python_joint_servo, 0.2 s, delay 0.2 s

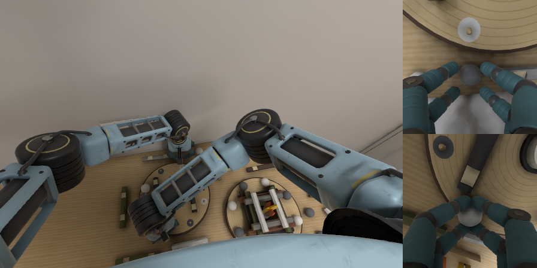R joints 63 -6 -116 96 -121 73 -2, 217 90 803, 0 0 -100, 42 -91 0, 0, tips 20 -6 130, 19 9 130, -19 7 130, -19 -6 130. L joints 65 5 -104 62 -110 64 149, 480 -1 788, 7 0 -100, 12 99 1, 25, tips 18 21 131, 19 -21 131, -19 -21 131, -19 21 131. Torso joints 775. Base. Camera 123 -13 1462, 54 -11 -84, -19 -98 0
right.servo_j([1.093, -0.100, -2.022, 1.675, -2.111, 1.270, -0.029])
right.gripper.move(0.000)
right.move_thumb(0.020, -0.006, 0.130)
right.move_index(0.019, 0.009, 0.130)
right.move_middle(-0.019, 0.007, 0.130)
right.move_ring(-0.019, -0.006, 0.130)
left.servo_j([1.137, 0.082, -1.807, 1.082, -1.927, 1.116, 2.598])
left.gripper.move(0.025)
left.move_thumb(0.018, 0.021, 0.131)
left.move_index(0.019, -0.021, 0.131)
left.move_middle(-0.019, -0.021, 0.131)
left.move_ring(-0.019, 0.021, 0.131)
torso.move(0.775)
base.move(0.000, 0.000, 0.000)

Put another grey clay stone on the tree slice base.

right.servo_j([1.082, -0.102, -2.034, 1.660, -2.121, 1.257, -0.032])
right.move_thumb(0.019, -0.001, 0.127)
right.move_index(0.019, 0.001, 0.126)
right.move_middle(-0.019, -0.002, 0.126)
right.move_ring(-0.019, 0.002, 0.126)
left.servo_j([1.116, 0.067, -1.813, 1.042, -1.934, 1.094, 2.585])
left.gripper.move(0.011)
left.move_thumb(0.018, 0.013, 0.131)
left.move_index(0.019, -0.013, 0.131)
left.move_middle(-0.019, -0.013, 0.131)
left.move_ring(-0.019, 0.013, 0.131)
